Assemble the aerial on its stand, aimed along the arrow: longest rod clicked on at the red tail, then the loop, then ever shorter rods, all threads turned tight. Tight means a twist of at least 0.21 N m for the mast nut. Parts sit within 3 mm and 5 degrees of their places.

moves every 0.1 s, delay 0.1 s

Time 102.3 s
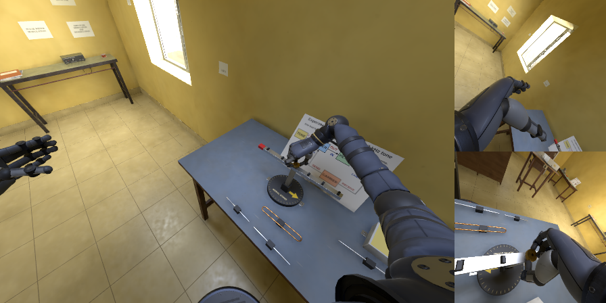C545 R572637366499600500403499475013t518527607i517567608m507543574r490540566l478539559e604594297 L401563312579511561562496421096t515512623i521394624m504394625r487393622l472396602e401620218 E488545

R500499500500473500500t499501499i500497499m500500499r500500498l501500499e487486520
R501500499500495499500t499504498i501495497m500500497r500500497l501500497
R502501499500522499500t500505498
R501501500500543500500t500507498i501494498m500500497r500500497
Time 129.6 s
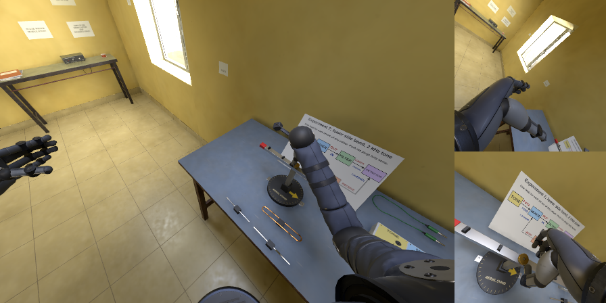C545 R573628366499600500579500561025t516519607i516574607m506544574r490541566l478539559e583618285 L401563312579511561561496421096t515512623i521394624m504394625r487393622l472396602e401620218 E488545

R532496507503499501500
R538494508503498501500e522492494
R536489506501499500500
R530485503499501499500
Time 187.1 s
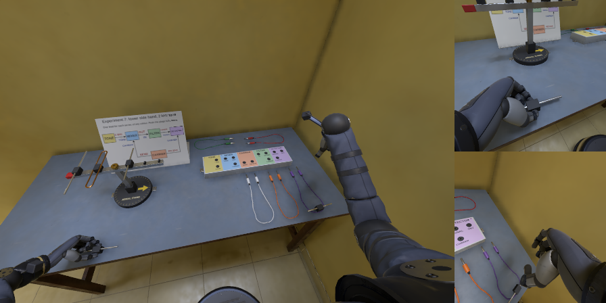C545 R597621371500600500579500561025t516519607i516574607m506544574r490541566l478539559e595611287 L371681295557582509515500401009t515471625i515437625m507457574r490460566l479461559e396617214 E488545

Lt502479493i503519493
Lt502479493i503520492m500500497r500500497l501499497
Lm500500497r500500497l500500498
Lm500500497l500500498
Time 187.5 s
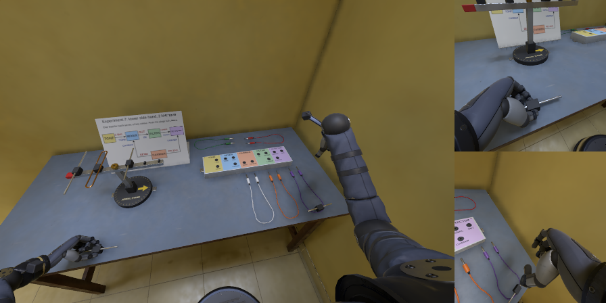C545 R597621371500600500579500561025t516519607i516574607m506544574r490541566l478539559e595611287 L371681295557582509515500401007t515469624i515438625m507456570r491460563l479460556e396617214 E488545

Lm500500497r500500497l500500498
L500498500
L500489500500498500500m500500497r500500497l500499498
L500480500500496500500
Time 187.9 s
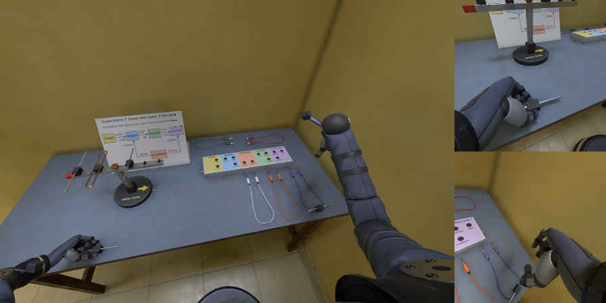C545 R597621371500600500579500561025t516519607i516574607m506544574r490541566l478539559e595611286 L371680295557582509516500401007t515469624i515438625m507456567r491460559l479460553e396617213 E488545

L502477501500490499500m500500497r499499498l500499498
L505478502499485498500
L507474505499482497500
L509468509500482498500m500499498r500499499l500499499
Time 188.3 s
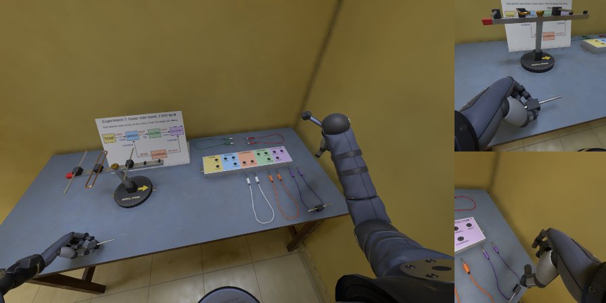C545 R597621371500600500579500561025t516519607i516574607m506544574r490541566l478539559e595611287 L373669297556581520536498407007t515469624i515438625m507456564r490459557l479459551e399616202 E488545

L512463512500482498500e511501482
L515460515500482498500
L517459518500482498500r500498499
L518459520499482498500
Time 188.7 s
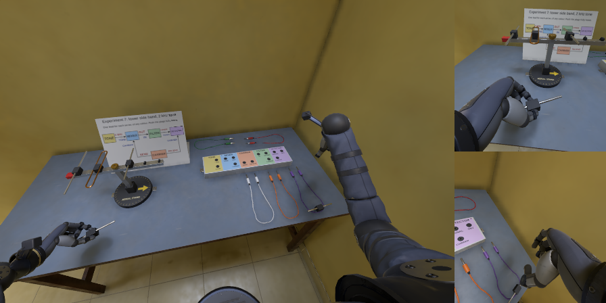C545 R597621371500600500579500561025t516519607i516574607m506544574r490541566l478539559e595611287 L378654303550580533557498418008t515469624i515438625m507455562r490459557l478458551e403617196 E488545

L519459523499482498500e515514516
L520461526500482499500
L521464528500481499500
L521467529499481499500
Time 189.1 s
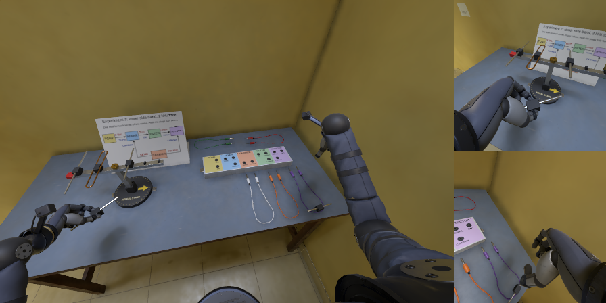C545 R597621371500600500579500561025t516519607i516574607m506544574r490541566l478539559e595611287 L386636314541579545578496437008t515469624i515438625m507455562r490457556l478458551e409622202 E488545

L521471530499482500500
L521476532500482500500
L521481534500482500500
L521485535499482500500e516501551
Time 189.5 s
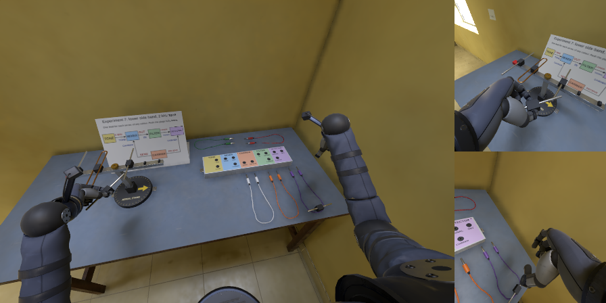C545 R597621371500600500579500561025t516519607i516574607m506544574r490541566l478539559e595611286 L395624329527579555592495461008t515469624i515438625m507455562r490457556l478458551e418628223 E488545

L520490537499482500500e507495547
L519496538499482501500e500490544
L518501539499482501500e495486543
L517505539499482501500e494482544
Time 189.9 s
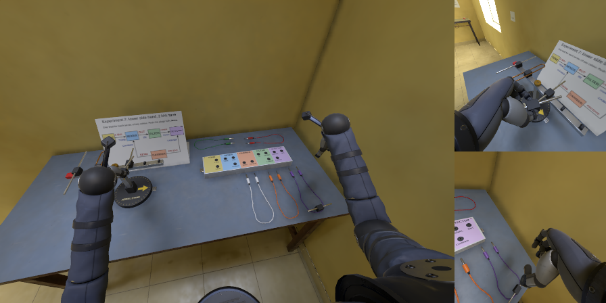C545 R597621371500600500579500561025t516519607i516574607m506544574r490541566l478539559e595611286 L403620345511580559599495488008t515469624i515438625m507455562r490457556l478458551e422627244 E488545

L515509538499482501500e499480543
L513511536500484501500e509482540
L510510529500488500500e516487531
L507508521500491500500e516490522
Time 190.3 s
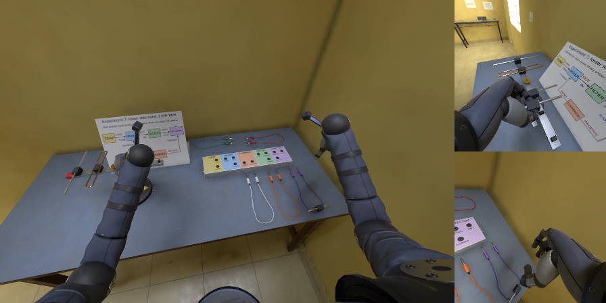C545 R597621371500600500579500561025t516519607i516574607m506544574r490541566l478539559e595611286 L409625362494581559599497514008t515469624i515438625m507455562r490457556l478458551e422619263 E488545

L503505511500495500500
L500502503
L499501500
L500500500500500500500
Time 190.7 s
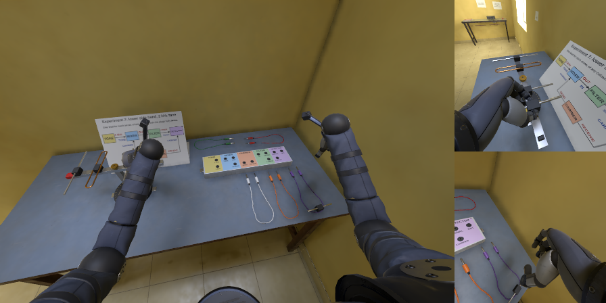C545 R597621371500600500579500561025t516519607i516574607m506544574r490541566l478539559e595611286 L410627367490581558598497521008t515469624i515438625m507455562r490457556l478458551e426616269 E488545

hold
hold
L500500500
hold
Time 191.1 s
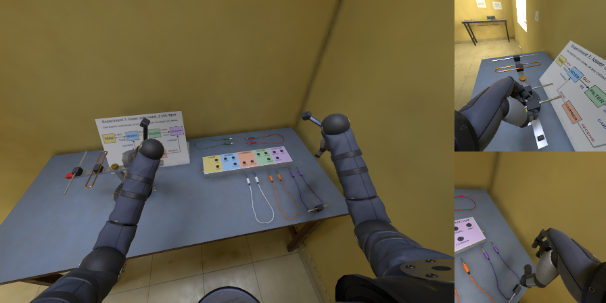C545 R597621371499600500579500561025t516519607i516574607m506544574r490541566l478539559e595611286 L410627367490581558598497521008t515469624i515438625m507455562r490457556l478458551e426616270 E488545

hold
L500503500
L500506500
L501508500
L500508500
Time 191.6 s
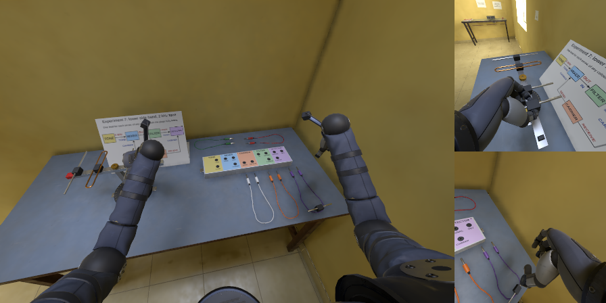C545 R597621371499600500579500561025t516519607i516574607m506544574r490541566l478539559e595611286 L410628367490581558598497521008t515469624i515438625m507455562r490457556l478458551e427616269 E488545

L500508500
L500507500
L500504500
hold
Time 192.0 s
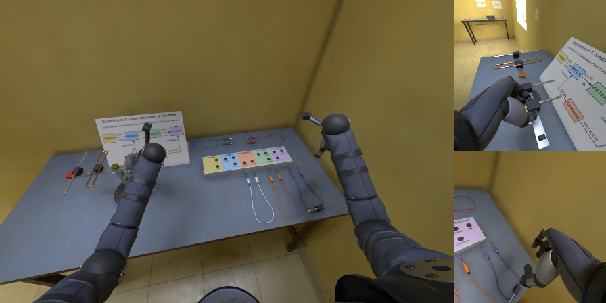C545 R597621371499600500579500561025t516519607i516574607m506544574r490541566l478539559e595611286 L410632367490581558598497521008t515469624i515438625m507455562r490457556l478458551e427617268 E488545

L500500499
hold
Lt501484495i502515495
Lt500494499i501505499
Lt500501500i500499500
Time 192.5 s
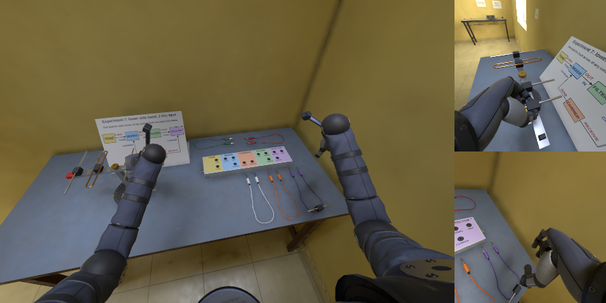C545 R597621371500600500579500561025t516519607i516574607m506544574r490541566l478539559e595611286 L410632367490581558598497521008t515469624i515438625m507455562r490457556l478458551e427617268 E488545

Lt500502500i500498500
Lt500503500i500497500
Lt500504500i500497500
Li500497500
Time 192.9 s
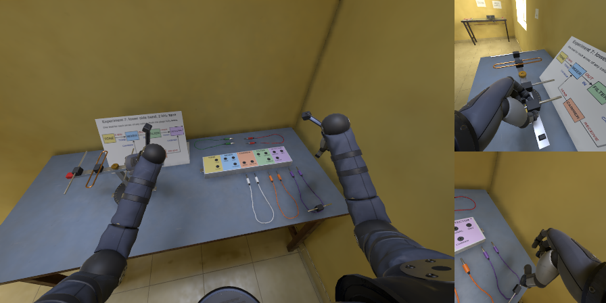C545 R597621371499600500579500561025t516519607i516574607m506544574r490541566l478539559e595611286 L410632367490581558598497521011t515472624i515435625m507455562r490457556l478458551e427617268 E488545

Lm500501505r500501502l500501501
Li500498500m500502507r500502506l500502505
Lm499501508l500502504
Lm499500506r500501503l501502504
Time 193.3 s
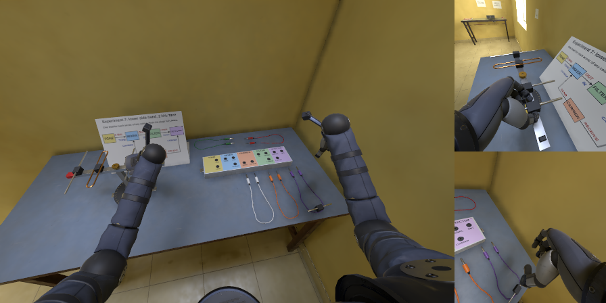C545 R597621371499600500579500561025t516519607i516574607m506544574r490541566l478539559e595611286 L410632367490581558598497521015t515475624i515432625m507457566r490458558l478459552e427617268 E488545

Li500499500m500500502r500500502l501501504
L500498500499500500500m500500502r500500502
L500492501495501499500m500500502l500499503
L499486501491502499500r500500502l500500502
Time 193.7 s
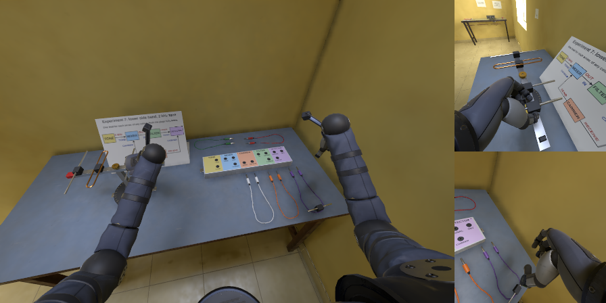C545 R597621371500600500579500561025t516519607i516574607m506544574r490541566l478539559e595611286 L410632367490581557598497521016t515475624i515431625m506457571r490459562l479461557e427617269 E488545

L499485501488502499500m500499502r500500502
L499487502486502499500t501496500i500504500r500501503
L499490503486502499500t501495500
L499494502486502499500t500495500i499504500
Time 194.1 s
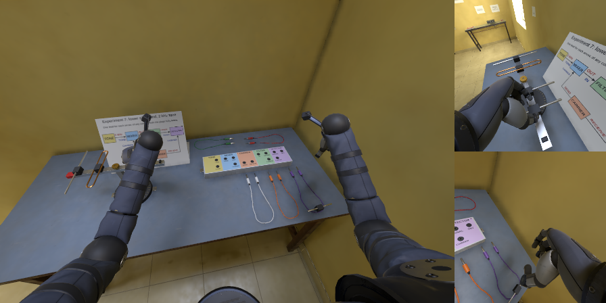C545 R597621371500600500579500561025t516519607i516574607m506544574r490541566l478539559e595611286 L410626367493590543598499518016t515475624i515431625m506457574r490459565l479461559e427611276 E488545

L499497501491502499500t500496500i500504500
L500499500t500496500i500505500
L500501499t500496500i501505500
Lt500496500i501505500
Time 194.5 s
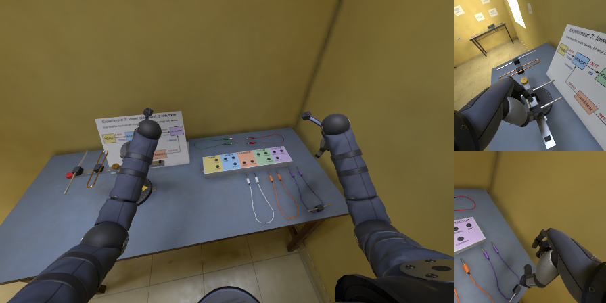C545 R597621371499600500579500561025t516519607i516574607m506544574r490541566l478539559e595611286 L410625367496595530599500516008t515469624i515436625m506456574r490460566l479461559e427606281 E488545

L500501500t500496500i501505500
Lt500496500i500505500
L500503500t500496500i500505500
L500505500t500496500i500505500
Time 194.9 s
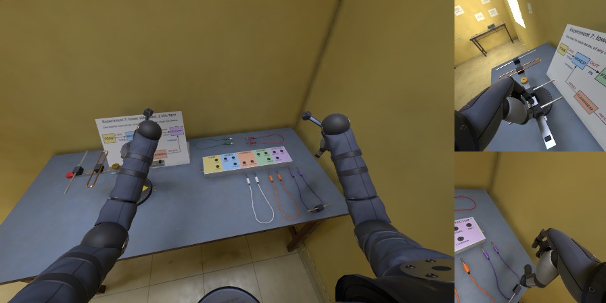C545 R597621371499600500579500561025t516519607i516574607m506544574r490541566l478539559e595611286 L410625367496595531599500516000t515464624i516443626m506456574r490460566l479461559e427607280 E488545

L503508501t500496500i501505500
L506510501t500495500i501505500
L506510501499500500500t500497499i501504499
L502511500498500499500t500491497i501510497m500500498r500500498l500499499
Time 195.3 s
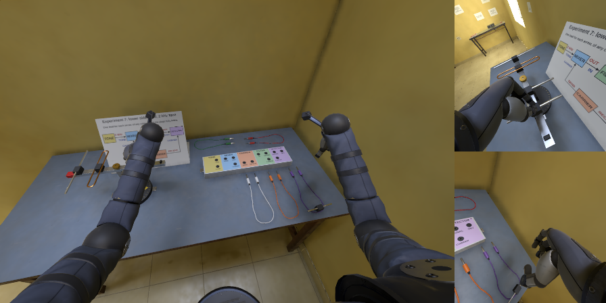C545 R597621371500600500579500561025t516519607i516574607m506544574r490541566l478539559e595611287 L411628368496595531599500516000t516460625i517447626m506456574r490460566l479461559e429607280 E488545

L500514500t500490497i501511496m500500497r500500497l500499498
L499516500497500499500
L500519500496500498500t500488496i502511496m500500497r500500497l501500498e498501499
L500522500t500487495i502513495r500499498l501500498
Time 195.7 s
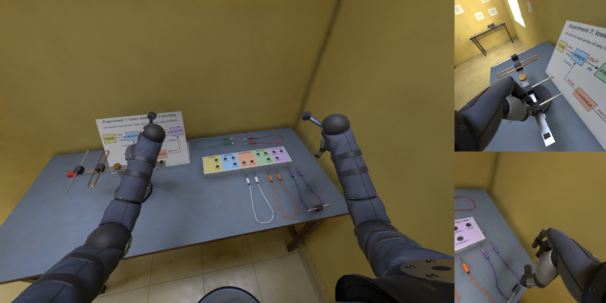C545 R597621372499600501579500561025t516519607i516574607m506544574r490541566l478539559e594611288 L411629368496595530599500516000t516459625i517449626m506456571r490460564l478460558e429607282 E488545

L500523500t500486495i502514495m500500498r500499498
Li503515494m500500498r500499498l500499498
Lt501485494i503516493
L500523500496500498500
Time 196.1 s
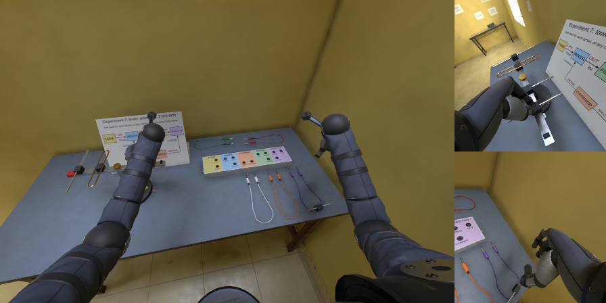C545 R597621372499600501579500561025t516519607i516574607m506544574r490541566l478539559e594611288 L411629369496595530599499516000t516458624i517448626m506456569r490459561l479460556e427607282 E488545

Lt499482493i501518492m500500499r499499499l500500499
Lt498481492i500519492m500500498r499499498
R496502504500500500500 L498519501t499480492l500500499
R491505500504501502500 L496509499t500487495i501513495m500500501r500500501l500500501
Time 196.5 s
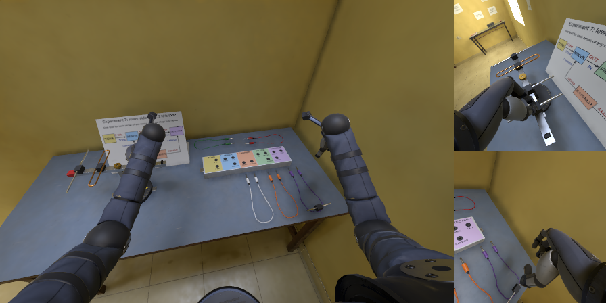C545 R597621372499600501579500561025t516519607i516574607m506544574r490541566l478539559e594611287 L411629369497595530599498516000t517458624i518449625m506456567r490458559l478460554e428606282 E488545

R484508495508501504500 L493496499498501499500t499500499i500500499m500500505r500500503
R478511490511501506500 L494483499501503500500t498508500i498491500m500501507r500499504l501502504
R474513485513502508500 L498473500505505500500i499490500m500500506r500499503
R473514481515503509500 L509474500508508500500t499506500r500500502l501501503
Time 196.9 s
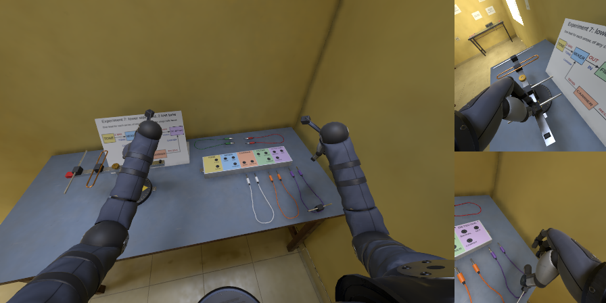C545 R592624368493599511580498560025t516519607i516574607m506544574r490541566l478539559e593616279 L411626367498596529599498514000t516461624i517448626m506456571r490458562l478460556e427606280 E488545

R472513479515503509500 L519480501509510501500i499495500r500500502
R469513478514503509500 L520484501508508501500r500501501l500500501
R466512478514504509500e479516456 L515487500506506500500r500501501l500500501
R463510477514504509500 L508493500
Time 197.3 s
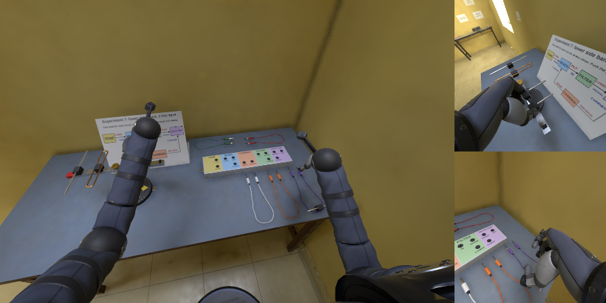C545 R578630361481592534583497556025t516519607i516574607m506544574r490541566l478539559e584626262 L416616369502592540600498501004t515467624i516440625m506456574r490458564l479461559e426608279 E488545

R462509474514504509500 L502498499501501500500r500501501
R463508474513504509500e481505454
R466507476512503509500e499497462 Lr500501501
R473507482510503507500e507495472
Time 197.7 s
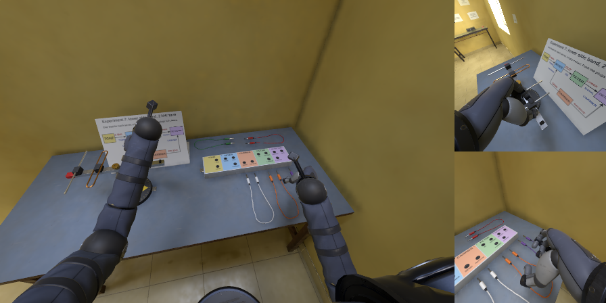C545 R562633350472580554587497549025t516519607i516574607m506544574r490541566l478539559e574630241 L419614368503590543600498498004t515467624i516440626m506456574r490459565l479461559e427609278 E488545

R481506488507502506500e506495482
R490503494e504497492 L500501501
R497501498e502499498
R499501500500500500500e501500501
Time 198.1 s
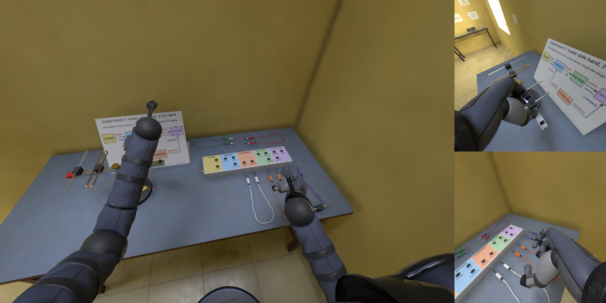C545 R552635344467571563588500547025t516519607i516574607m506544574r490541566l478539559e576629232 L419614368503590543600498498004t515467624i516440626m506456574r490460566l479461559e427609278 E488545

hold
hold
B499500499
B490500496
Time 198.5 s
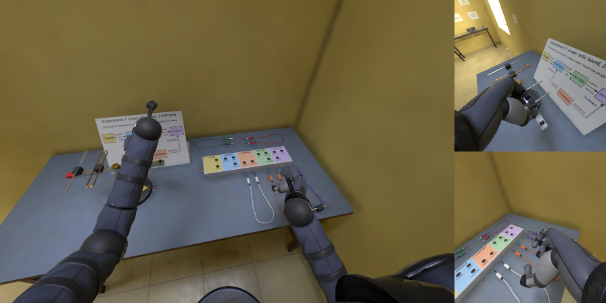C545 R552635344467571563589500547025t516519607i516574607m506544574r490541566l478539559e577629232 L419614368503590543600498498004t515467624i516440626m506456574r490460566l479461559e427609278 E488545

B475500491
B463500486
B461501484
B468500487
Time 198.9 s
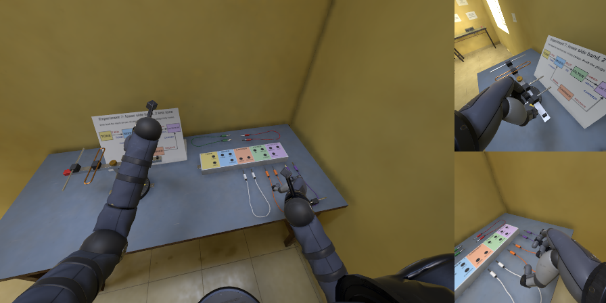C545 R553635344467571562589500547025t516519607i516574607m506544574r490541566l478539559e577628230 L419615368503591542600497498004t515467624i516440626m506456574r490460566l479461559e427609276 E488545

B484500495
B497500496
B502500489
B501500479
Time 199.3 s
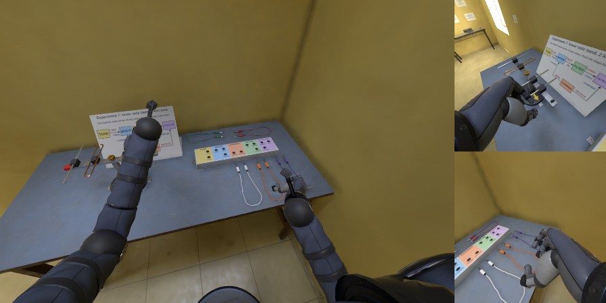C545 R552634345467570563588500547025t516519607i516574607m506544574r490541566l478539559e576629234 L419613369503590543600498498004t515467624i516440626m506456574r490460566l479461559e426609280 E488545

R503499497 L503497497 B500500469
L505494494 B499500461
B500500453
L500502502 B500500446
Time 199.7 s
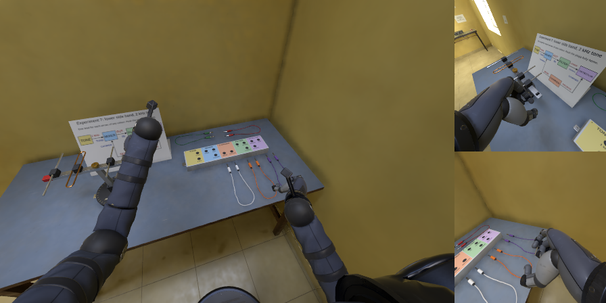C545 R552635345467570563588500547025t516519607i516574607m506544574r490541566l478539559e576629232 L419613369503590543600498498004t515467624i516440626m506456574r490460566l479461559e428609281 E488545

R499501503 B500500439
L500501502 B500500433
B500500429
B500500425
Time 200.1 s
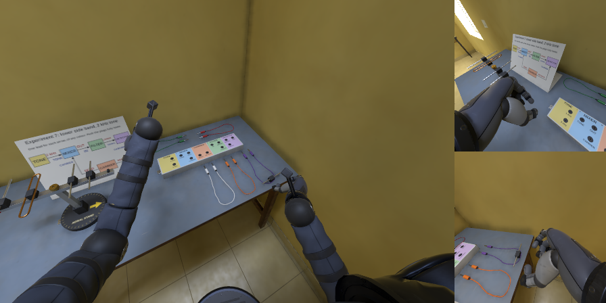C545 R553635344467571562588500547025t516519607i516574607m506544574r490541566l478539559e578628231 L419614368503590542600497498004t515467624i516440626m506456574r490460566l479461559e428609277 E488545

R501500499500501500500 B500500423
B500500421
L499501501 B500500421
B500500421
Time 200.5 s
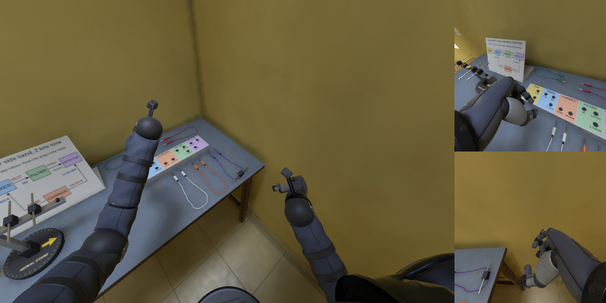C545 R553635344468571563589500546025t516519607i516574607m506544574r490541566l478539559e576629232 L419614369503590543600498498004t515467624i516440626m506456574r490460566l479461559e427609278 E488545

B500500424
B500500427
B500500431
B500500436
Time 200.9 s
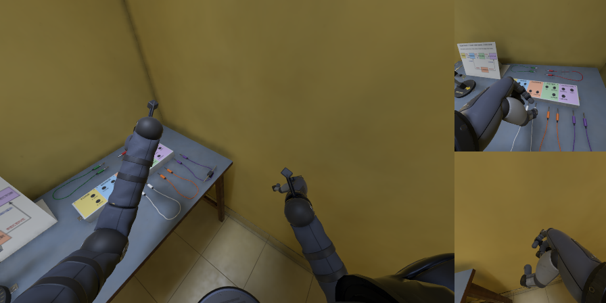C545 R553635344468571563589500546025t516519607i516574607m506544574r490541566l478539559e576629232 L419614369503590543600498498004t515467624i516440626m506456574r490460566l479461559e427609278 E488545

B500500442
L499500499 B500500449
B500500457
R499500500 L499500499 B500500466
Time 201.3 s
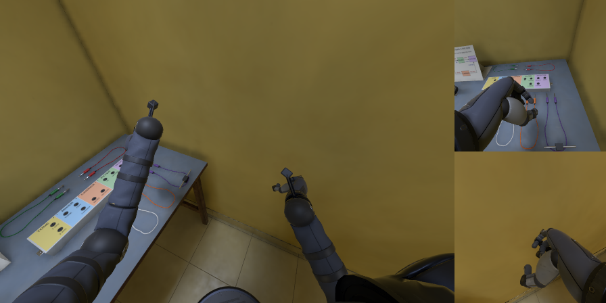C545 R553635344468571563589500546025t516519607i516574607m506544574r490541566l478539559e576629232 L419614369503590543600498498004t515467624i516440626m506456574r490460566l479461559e427609278 E488545

B500500474
R498499500 L498500499 B500500483
R498499500500499500500 L498500499 B500500492
hold
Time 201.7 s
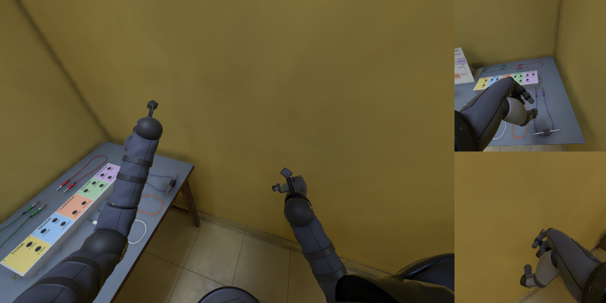C545 R553635344468571563589500546025t516519607i516574607m506544574r490541566l478539559e576629232 L419614368503590543600498498004t515467624i516440626m506456574r490460566l479461559e427609278 E488545

hold
L502514500502501500500t500503500i499497500
L504529501503503500500t500511500i499489500
L505540501504504500500t500511500i499489500e498517480
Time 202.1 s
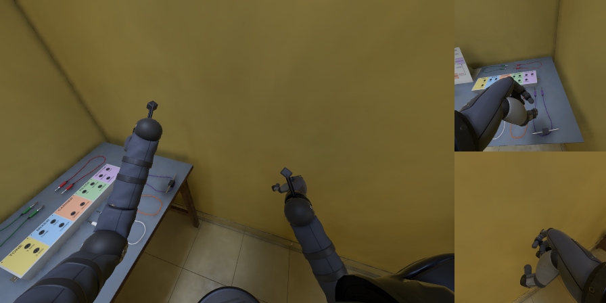C545 R552635344467571563588500547025t516519607i516574607m506544574r490541566l478539559e576629232 L420618368504590544600498496006t515468624i515438626m506456574r490460566l479461559e427612275 E488545

L506546501505504500500i500491500e487513478
L507550501506505500500e478508479
L507551500506505499500e477504482
L508551499505505499500e487506484
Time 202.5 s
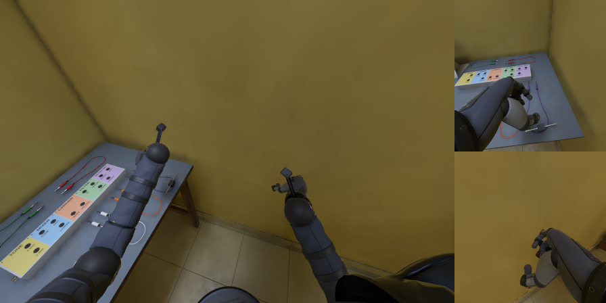C545 R552635344467571563588500547025t516519607i516574607m506544574r490541566l478539559e576629232 L422636369506587550600499490021t515478624i515428626m506456574r490460566l479461559e422616268 E488545

L510550500505506500500e499509486
L511548500504505500500e506510488
R501500500 L510543499503504500500e508507492
L507534499
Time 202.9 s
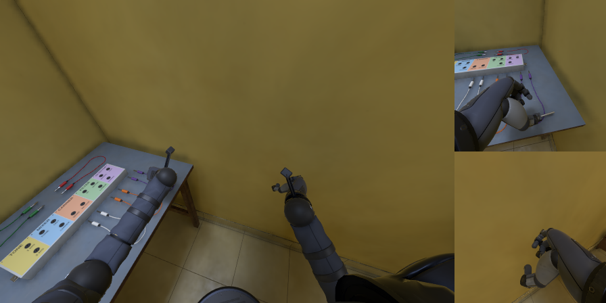C545 R552635344467571563588500547025t516519607i516574607m506544574r490541566l478539559e577629232 L426658370510583555598499483021t515478624i515428626m506456574r490460566l479461559e421619262 E488545

L503524499501501501500
L501513499
L501505500
hold
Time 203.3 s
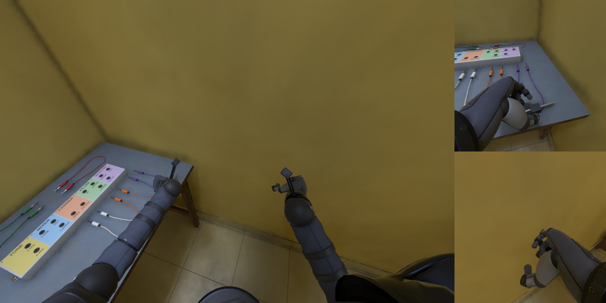C545 R553635344467571563588500547025t516519607i516574607m506544574r490541566l478539559e577628232 L428670369511582556598501480021t515478624i515428626m506456574r490460566l479461559e424621261 E488545

hold
hold
L498506503
L496513506500501499500
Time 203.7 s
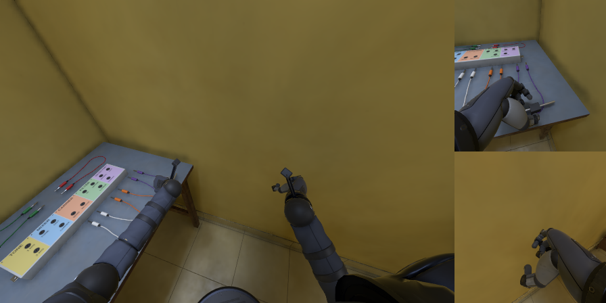C545 R553635344467571563588500547025t516519607i516574607m506544574r490541566l478539559e577628232 L428670370511582556598501480021t515478624i515428626m506456574r490460566l479461559e424620261 E488545

L496517507
L496519505
L498518502
L499514501
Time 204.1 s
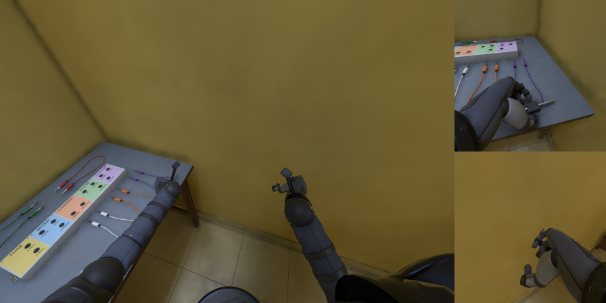C545 R553635344467571563588500547025t516519607i516574607m506544574r490541566l478539559e577628232 L427678372512582556598500479021t515478624i515428626m506456574r490460566l479461559e426620264 E488545

L500508500
hold
hold
Lt501495500i500505500
Li500506500
